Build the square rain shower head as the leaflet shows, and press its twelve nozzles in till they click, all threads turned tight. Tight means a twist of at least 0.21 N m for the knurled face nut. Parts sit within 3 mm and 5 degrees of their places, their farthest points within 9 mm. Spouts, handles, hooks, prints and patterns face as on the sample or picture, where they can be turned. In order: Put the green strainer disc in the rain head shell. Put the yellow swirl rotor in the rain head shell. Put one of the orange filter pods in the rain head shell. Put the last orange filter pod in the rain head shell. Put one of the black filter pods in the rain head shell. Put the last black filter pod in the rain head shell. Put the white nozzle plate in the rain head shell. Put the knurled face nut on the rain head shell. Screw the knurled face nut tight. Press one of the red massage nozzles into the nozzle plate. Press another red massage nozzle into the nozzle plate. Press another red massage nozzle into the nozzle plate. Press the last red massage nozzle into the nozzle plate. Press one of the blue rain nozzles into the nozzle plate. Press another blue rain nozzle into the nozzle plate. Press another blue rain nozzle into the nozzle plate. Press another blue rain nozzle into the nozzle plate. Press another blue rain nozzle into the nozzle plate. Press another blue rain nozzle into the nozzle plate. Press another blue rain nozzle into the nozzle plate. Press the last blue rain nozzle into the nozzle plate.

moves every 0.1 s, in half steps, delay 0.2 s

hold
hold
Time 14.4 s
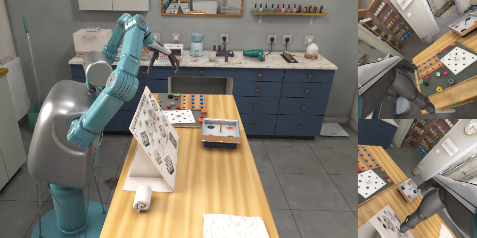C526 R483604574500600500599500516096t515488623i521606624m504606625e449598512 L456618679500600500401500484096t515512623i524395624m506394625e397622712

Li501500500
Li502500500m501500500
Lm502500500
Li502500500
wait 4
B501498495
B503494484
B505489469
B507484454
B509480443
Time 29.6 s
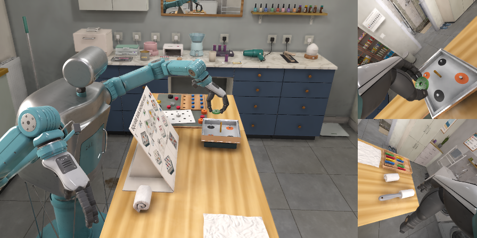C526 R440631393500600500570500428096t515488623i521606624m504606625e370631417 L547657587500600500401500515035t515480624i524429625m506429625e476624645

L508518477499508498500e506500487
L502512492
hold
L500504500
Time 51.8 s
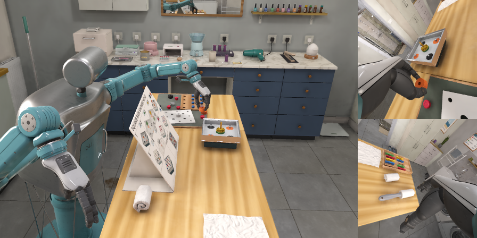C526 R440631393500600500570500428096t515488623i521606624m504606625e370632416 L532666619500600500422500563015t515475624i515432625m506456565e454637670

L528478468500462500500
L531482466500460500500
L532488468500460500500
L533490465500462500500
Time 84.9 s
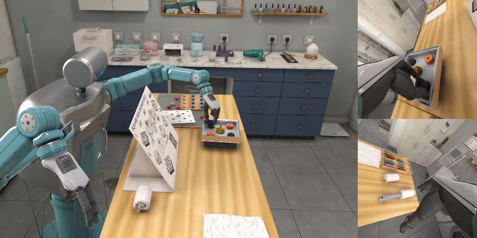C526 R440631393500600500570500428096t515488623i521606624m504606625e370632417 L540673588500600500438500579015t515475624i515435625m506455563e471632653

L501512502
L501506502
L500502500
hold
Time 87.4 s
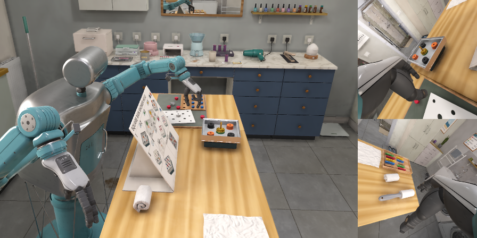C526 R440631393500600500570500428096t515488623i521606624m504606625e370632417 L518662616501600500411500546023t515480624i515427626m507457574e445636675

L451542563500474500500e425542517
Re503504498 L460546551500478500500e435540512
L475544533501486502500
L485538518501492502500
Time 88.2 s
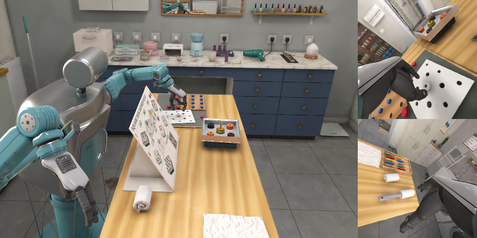C526 R440631393500600500570500428096t515488623i521606624m504606625e370632416 L501677636500600500402500518023t515480624i515427626m507457574e420648682

hold
L500508500
L499516498
L497522499
L500524500
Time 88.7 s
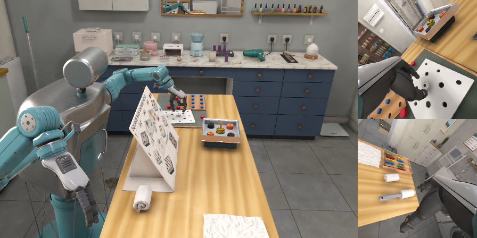C526 R440631393500600500570500428096t515488623i521606624m504606625e370632416 L502679636500600501402500518023t515480624i515427626m507457574e420648682

L500520500
L500514500t500497500i500504500
Lt500495500i500506500
L500502500
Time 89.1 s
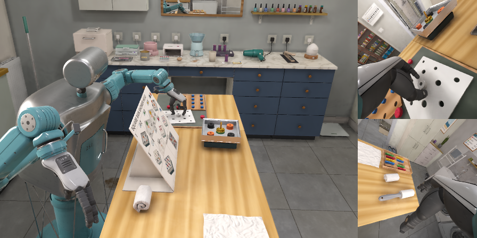C526 R440631393500600500570500428096t515488623i521606624m504606625e370632416 L501683636500600501402500518023t515480624i515427626m507457574e419648682

Lt500496500i500506500
Lt500496500i500506500
Li500506500
Lt500496500i500502500
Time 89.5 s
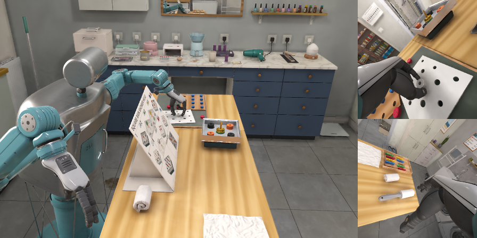C526 R440631393500600500570500428096t515488623i521606624m504606625e370632416 L501684636500600500402500518015t515475624i515433626m507457574e419649682

L500494500i501505498
L500486500t501490497i502512496m500500497
L500472500t502483495i503519494
L500456500t502480494i503519494m500500497
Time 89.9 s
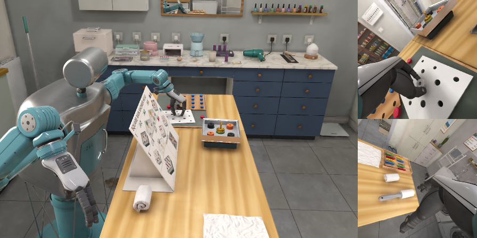C526 R440631393500600500570500428096t515488623i521606624m504606625e370632416 L501684636500600500402500518012t515473625i515436626m507457574e419648682

L502436499t502480494i503519493m500500497
L505422493m500500497
L524422473500504500500m500500497
L546432451500506500500m500500497
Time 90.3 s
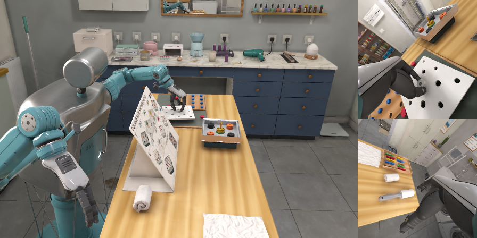C526 R440631393500600500570500428096t515488623i521606624m504606625e370632416 L501675636500600500402500518010t515472624i515438625m507456571e421647682

L561450433500508500500
L568468425500508500500m500500497
Re500502500 L570478421499508498500e586452460
L570484421499508498500m500500497e578452456
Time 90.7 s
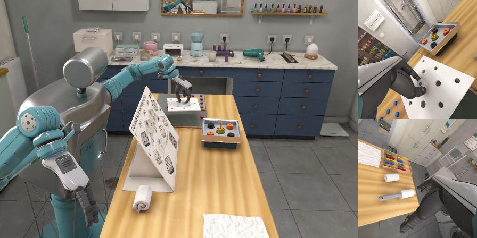C526 R440631393500600500570500428096t515488623i521606624m504606625e370632416 L510661627500600500402500522010t515473624i515438625m507456567e437640678

L571486423499508498500e576458448
L573492422500508500500e575466441
L575490421500508500500i503518494m500499498e571466434
L572488420499510498500
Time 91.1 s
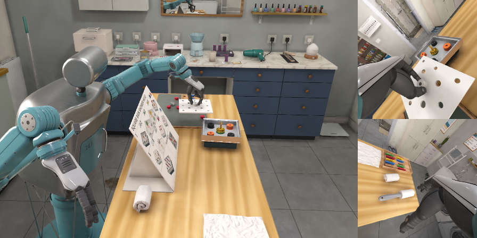C526 R440631393500600500570500428096t515488623i521606624m504606625e370632416 L525657610500600500404500528010t515473624i515438625m507456564e454630669

L570490421501510497500
L571494423501508497500
L568498429499506498500
L558502440499506498500
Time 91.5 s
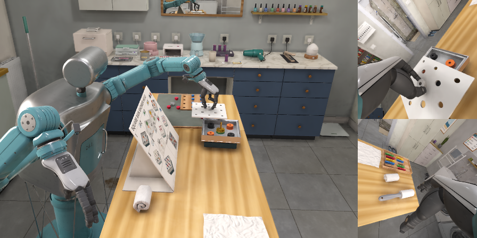C526 R440631393500600500570500428096t515488623i521606624m504606625e370632416 L540655593499600500406499534010t515472624i515438625m507455562e469624653

L545508454499506498500
L532514468
L518516483
L508510493
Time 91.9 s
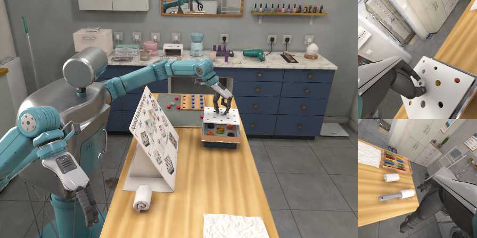C526 R440631393500600500570500428096t515488623i521606624m504606625e370632416 L552656580499600500408499539010t515472624i515438626m507455562e479623638

L502506499
hold
L498500501500502500500
hold
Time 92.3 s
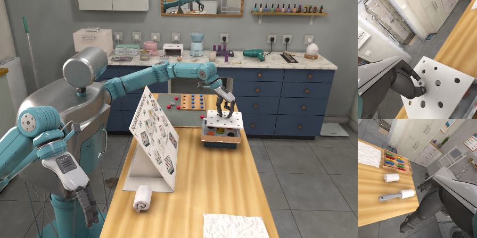C526 R440631393500600500570500428096t515488623i521606624m504606625e370632416 L555658577500600500408500539010t515472624i515438626m507455562e480624635

hold
L497498499
L492498498500498500500
L485498495
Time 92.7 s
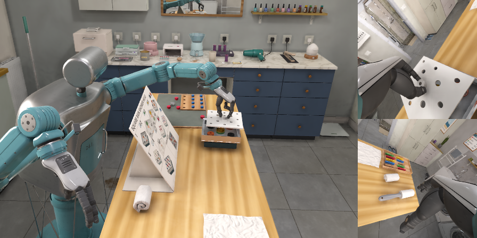C526 R440631393500600500570500428096t515488623i521606624m504606625e370632416 L555658577500600500408500540010t515472624i515438626m507455562e480624636

L480500493
L485500495500498500500
L492500498
L497502499
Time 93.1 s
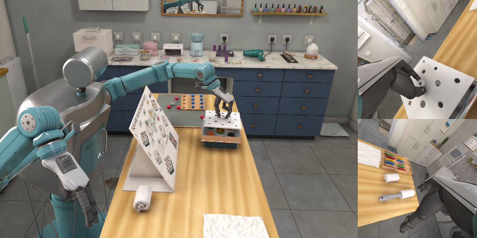C526 R440631393500600500570500428096t515488623i521606624m504606625e370632416 L552658576500600500408500539010t515472624i515438626m507455562e479624637

L498508501
L500510500
L500510500
L499508498
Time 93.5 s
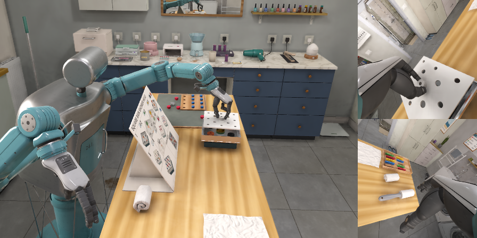C526 R440631393500600500570500428096t515488623i521606624m504606625e370632416 L551659576500600500408500538010t515472624i515438626m507455562e479625638

L500510500
L500514500
L500520500
L500522500
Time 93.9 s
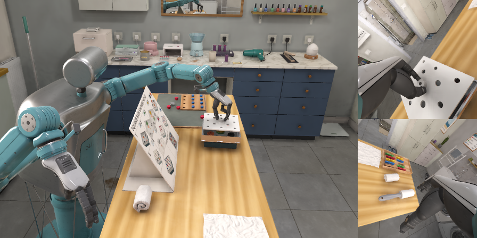C526 R440631393500600500570500428096t515488623i521606624m504606625e370632416 L551662576500600500408500538010t515472624i515438626m507455562e479626638

L500522500
L500518500
L500512500
L500510500
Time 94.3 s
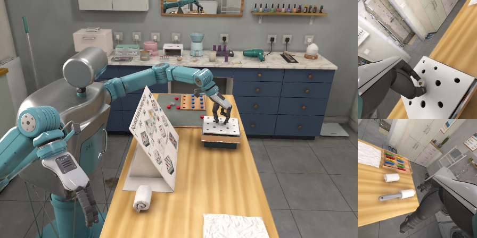C526 R440631393500600500570500428096t515488623i521606624m504606625e370632416 L551666576500600500408500538010t515472624i515438626m507455562e479628639

L500508500
hold
hold
Lt502485496i502514496
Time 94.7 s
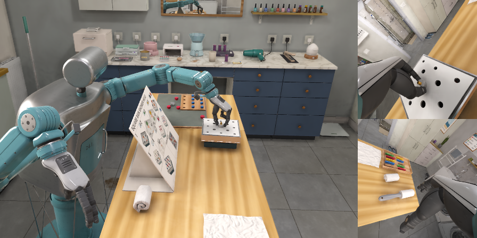C526 R440631393500600500570500428096t515488623i521606624m504606625e370632416 L551669576500600500408500538010t515472624i515438625m507455562e480629639

Lt501495499i501505499
Lt500501500i500499500
Lt500501500i500499500
L500494500t500502500i500498500
L500486500t500502500i500498500
L500474500t500506500i500493500m500500502
L500464500t500505500m500501506
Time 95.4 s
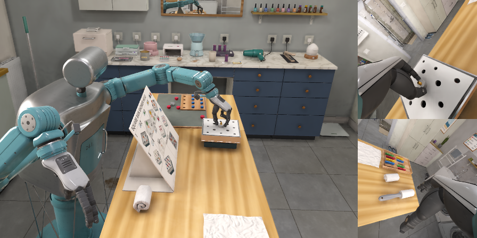C526 R440631393500600500570500428096t515488623i521606624m504606625e370632416 L551668576500600500408500538014t515475624i515435626m507455562e480629639

L500462500t500502500m500502507
L500464500m499501507e497478495
L499476498m499500506
L500486500i500500499
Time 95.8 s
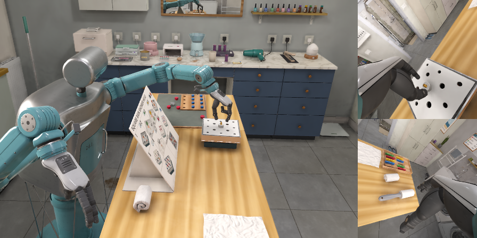C526 R440631393500600500570500428096t515488623i521606624m504606625e370632416 L551661576500600500408500538021t515479624i515429626m507457568e479626638

L500494500
Lm500500502
hold
hold
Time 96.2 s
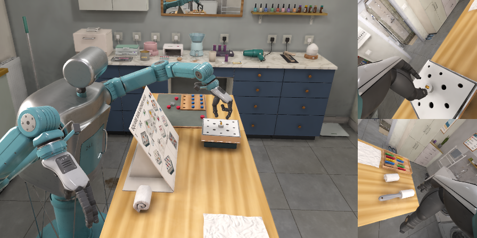C526 R440631393500600500570500428096t515488623i521606624m504606625e370632416 L551658576500600500408500538020t515478624i515428625m506457573e479624637

Lt500501500i500498501
Lt500508501i500490502m500499511
Lt500520502i501478502m499488533
Lt500529499i504475499m498458547
Lt500526497i504477497m497445539
Li505487497m499454518
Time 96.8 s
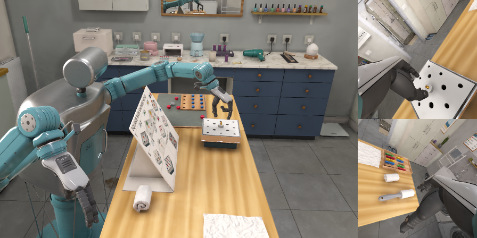C526 R440631393500600500570500428096t515488623i521606624m504606625e370632416 L551658576500600500408500538034t515486626i515417628m506456587e479624637

Lm500471503
hold
hold
L499500503t500498501i500503501m500499500
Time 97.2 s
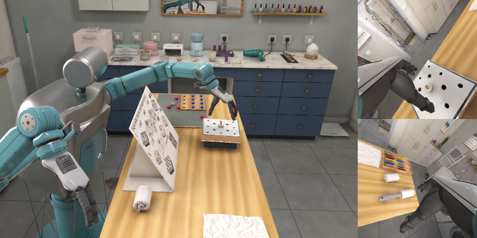C526 R440631393500600500570500428096t515488623i521606624m504606625e370632416 L551658576500600500408500538096t515511623i521395625m504401626e479624637

L494494513500498500500t500489502i500509502m500507500
L486490524500494500500t500483501i500515501m500511500
L475490542500492500500t500486500i500513500m500511499
L466496558500488500500t500491500i500509500m500511500
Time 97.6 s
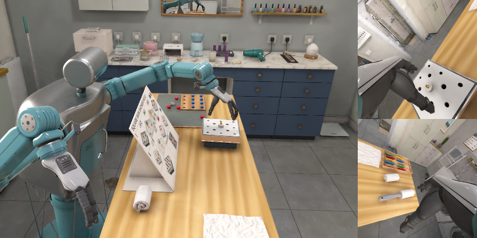C526 R440631393500600500570500428096t515488623i521606624m504606625e370632416 L550658577500600500407500538096t515509624i521398625m504396626e479624638

L457502578500484500500t500490500i500510500m500512500
L449506589500482500500t500486500i500511500m500512500
L444508596501480502500i500510500m500512500
L444510596501478502500t500501500i500500499m500501500
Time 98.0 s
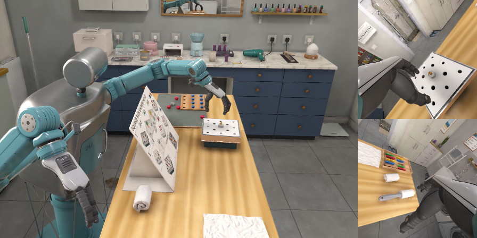C526 R440631393500600500570500428096t515488623i521606624m504606625e370632416 L544657589501600500404501530066t515493625i521413626m504411625e472625650

L444510596501480502500t501497500i500503500m500502500
L444510596500480500500t501500500i500503500m500502500
L444510596500480500500t500496500i500505500m500505500
L444510596501480502500m500505500
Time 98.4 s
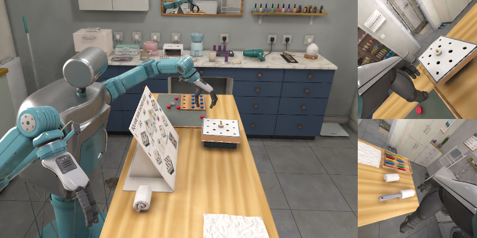C526 R440631393500600500570500428096t515488623i521606624m504606625e370632416 L532659609501600500401501515051t515485625i521420625m504419625e459630665

L444510596501480502500t500496500i500503500m500501500
L445510598501480502500t501490498i500507499m500502499
L445510598501480502500t500498500i500501500m500501500
L446512595501478502500t500502500
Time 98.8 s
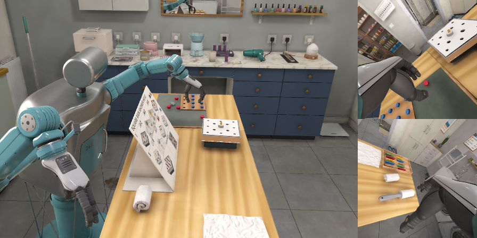C526 R440631393500600500570500428096t515488623i521606624m504606625e370632416 L520661630501600500400501500042t515481625i521425625m504424625e443637676

Re499500498 L446512595500478500500e427542516
L444514596498480501500i500498500m500501500
L446520595500480500500
L447526592501480502500
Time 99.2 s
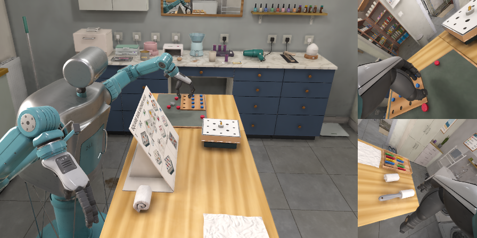C526 R440631393500600500570500428096t515488623i521606624m504606625e370632416 L508663651501600500401501484039t515480624i521427625m504425625e426645681

L455536579501484502500e436532497
L465544564501488502500e444530495
L477546541501492502500e458526494
L485542522500494500500
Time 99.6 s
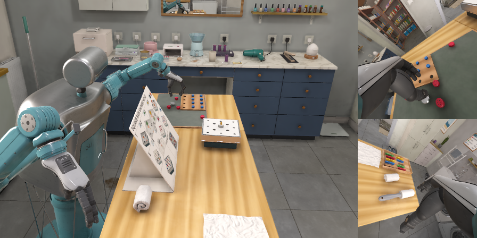C526 R440631393500600500570500428096t515488623i521606624m504606625e370632416 L497669670500600500404500471040t515481624i521425625m504425625e411653682

L494530510
L499518503
hold
L500502500
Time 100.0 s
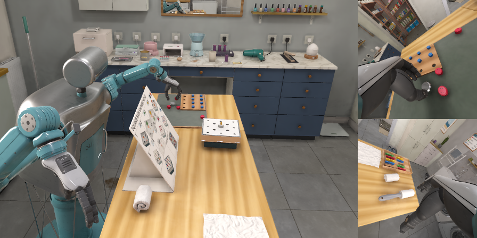C526 R440631393500600500570500428096t515488623i521606624m504606625e370632416 L493677676500600500406500467040t515481624i521425625m504425625e404657680

hold
hold
L502510499
L501518497
L499526498
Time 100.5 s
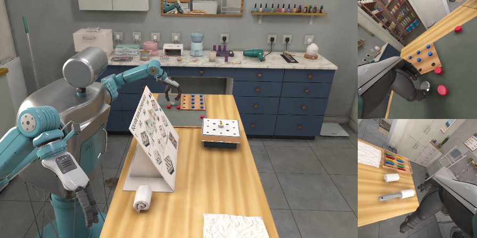C526 R440631393500600500570500428096t515488623i521606624m504606625e370632416 L493678676500600500406500467040t515481624i521425625m504425625e404657680

L500528500
L500524500
L500516500t500497500i500502500m500503500
L500508500t500495500i500504500m500505500
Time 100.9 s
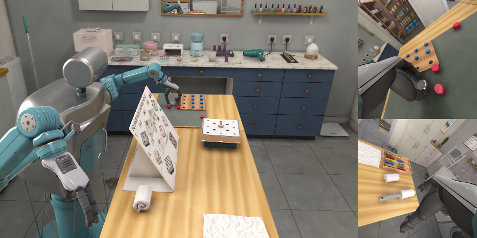C526 R440631393500600500570500428096t515488623i521606624m504606625e370632416 L494683676500600500406500467040t515481624i521425625m504425625e402657680

Li500504500
Lt500496500i500504500m500505500
Lt500496500i500504500m500505500
Li500504500m500505500
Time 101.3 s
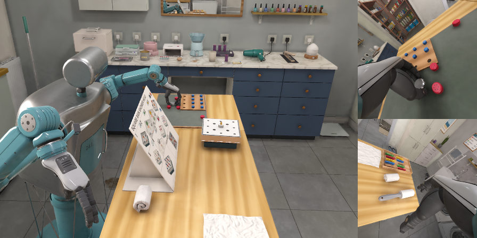C526 R440631393500600500570500428096t515488623i521606624m504606625e370632416 L493685676500600500406500467032t515477624i521429625m504430625e401658680

L500498500t500501500i500504500m499500500
L500494500i500504500m500499500
L500486500i500505500
L500470500t500499500i499500500m500501500e514500501
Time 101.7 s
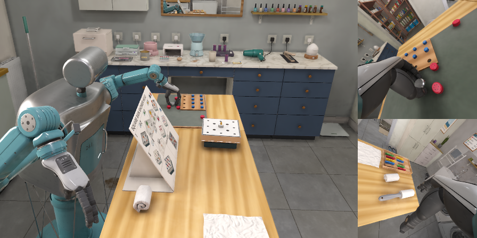C526 R440631393500600500570500428096t515488623i521606624m504606625e370632416 L493685676500600500406500467027t516475625i521433625m504433626e401658680

L502454496t500493499i500502499m500503499e518496504
L510440485500496500500t500491499i500503499m500504499e532482507
L518434467501492502500t500491498i500505499e553474509
L534438442501488502500t500500501i500500501m500501501
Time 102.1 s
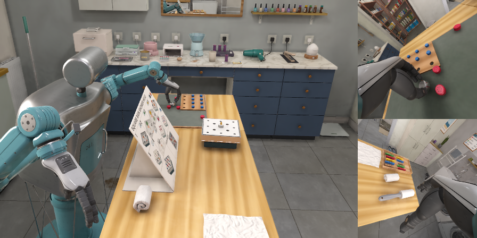C526 R440631393500600500570500428096t515488623i521606624m504606625e370632416 L494679675500600500406500467025t515475624i521435625m504433625e403657680

L549450419500482500500t500499501i500502501m500504501
L555466407500478500500i500503500
L555478402500478500500t500496500i500505500m500506500
L557484401500478500500t500495500i500505500m500506500
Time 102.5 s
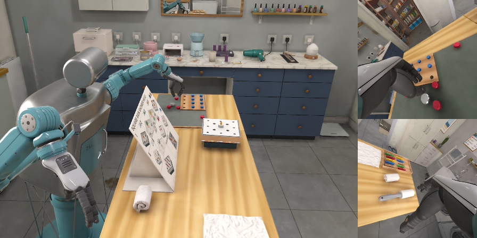C526 R440631393500600500570500428096t515488623i521606624m504606625e371633416 L500667664500600500409500458017t515470624i521438625m504436626e418650682

L557486401500478500500t500495500i500504500m500506499
L557488401500478500500t500496500i500505500m500506500e609446449
L557488401500478500500t500495500i500505500m500506500e606448440
L557488401499478498500t500495500i500505500e602450428
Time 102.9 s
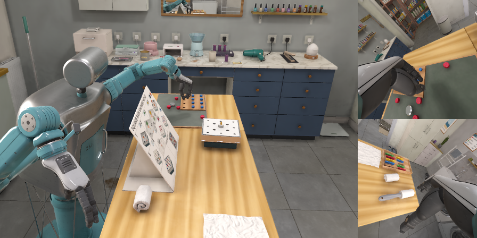C526 R440631393500600500570500428096t515488623i521606624m504606625e371633416 L512663643500600500417500444006t515465624i521444625m504443626e441638677

L558488400499478498500t500495500e595456416
L558486400500478500500t500498499i500503499m500502499e587460407
L556488399500478500500t500491497i499507497m500503498e578458398
L556490399500478500500e564448390
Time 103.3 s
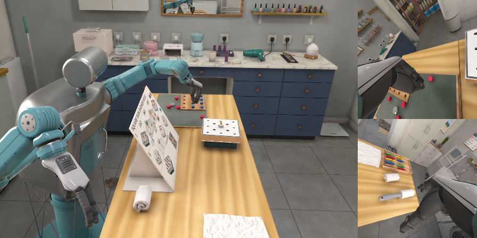C526 R440631393500600500570500428096t515488623i521606624m504606625e370632416 L525660622500600500428500431000t515460625i521448626m504449626e463628662

Re495494503 L557488401499478498500t500496499i500503499m500501500e549442380
L557486401501478497500e541452371
L558490403501478497500e538478365
L553494410499480498500e530498370
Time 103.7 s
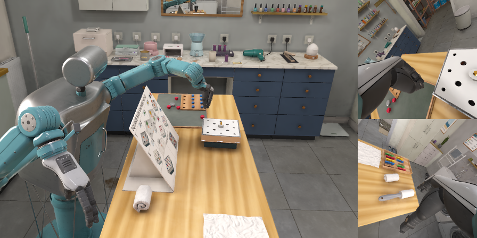C526 R440631393500600500570500428096t515488623i521606624m504606625e370631417 L536658601499600500440499420000t515459624i521449625m504451624e477617638

L543500422499482498500e520512381
L533510440499488498500e512516404
L525516456502492499500
L517516477502494499500
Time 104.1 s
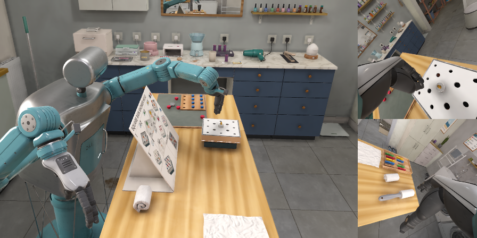C526 R440631393500600500570500428096t515488623i521606624m504606625e370632416 L547656582499600500453500412000t515459624i521449625m504451625e483615610

L507512492
L502506499
hold
hold
